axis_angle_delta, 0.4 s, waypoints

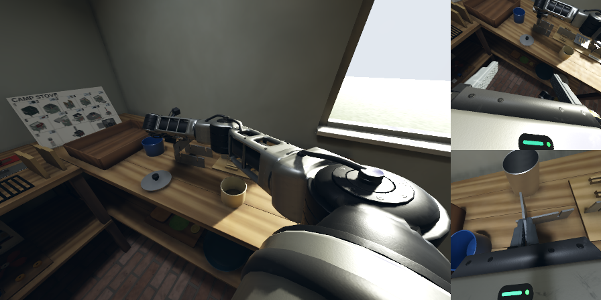R 652 -448 875, 25 -72 -64, -94 -33 0, 5. L 342 99 1108, 49 -62 -61, -80 -59 -5, 110. Base. Head -51 33. Camera 96 -70 1216, 53 -66 -54, -78 -62 0

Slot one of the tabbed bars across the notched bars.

right position: 0.1 0.0 -2.5; rotation: -0.90 -0.44 0.03 0.1; gripper: 0.0
left position: 0.0 0.0 0.0
base: 0.0 0.0 0.0
